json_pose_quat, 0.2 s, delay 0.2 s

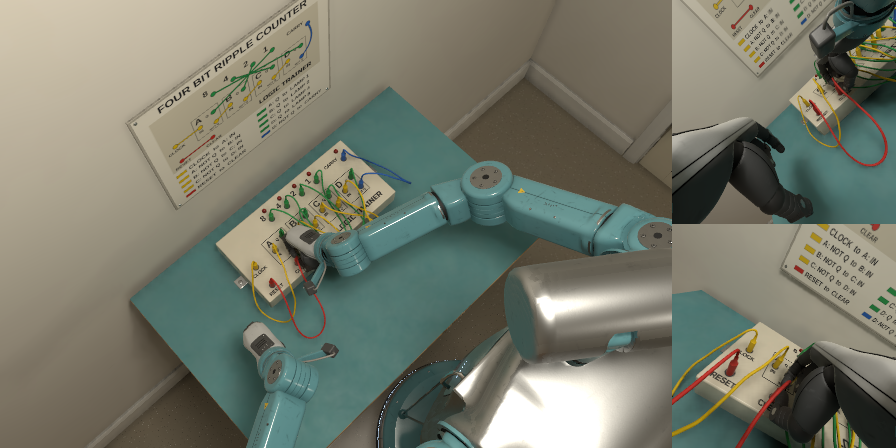R 540 93 65, 3 18 -98, 100 -9 2, 0, tips 17 35 105, 19 56 106, 7 43 69. L 424 271 126, 0 0 -100, -100 0 0, 49, tips 15 -3 124, 15 -91 125, 6 -44 74. Base. Camera 151 345 1387, 27 -26 -93, -69 -73 0
{"right": {"position": [0.540, 0.093, 0.065], "rotation": [0.056, -0.733, -0.674, -0.072], "gripper": 0.000, "thumb": [0.017, 0.035, 0.105], "index": [0.019, 0.056, 0.106], "middle": [0.007, 0.043, 0.069]}, "left": {"position": [0.424, 0.271, 0.126], "rotation": [0.001, -0.707, 0.707, -0.001], "gripper": 0.049, "thumb": [0.015, -0.003, 0.124], "index": [0.015, -0.091, 0.125], "middle": [0.006, -0.044, 0.074]}, "base": [0.000, 0.000, 0.000]}

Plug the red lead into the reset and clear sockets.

{"right": {"position": [0.538, 0.094, 0.060], "rotation": [0.056, -0.734, -0.674, -0.070], "thumb": [0.018, 0.039, 0.105], "index": [0.020, 0.051, 0.106], "middle": [0.006, 0.043, 0.069]}, "left": {"position": [0.423, 0.272, 0.125], "index": [0.015, -0.090, 0.126]}}
